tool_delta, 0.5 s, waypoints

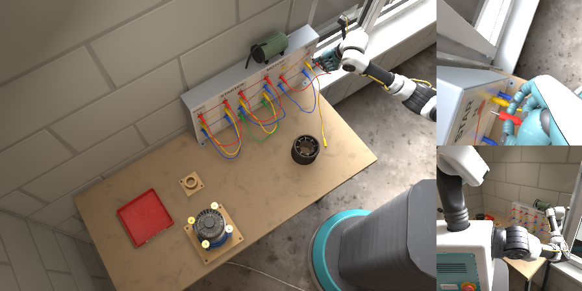R 321 1203 857, -80 60 2, 56 73 40, 1, tips 17 35 106, 19 56 108, 7 45 62, -11 43 56, -22 42 51. Base. Camera 1418, -4 92 39, 100 5 0

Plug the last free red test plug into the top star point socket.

R512498506496502508499t502505498i501494497m500500500r500500500l501499500 B500500500
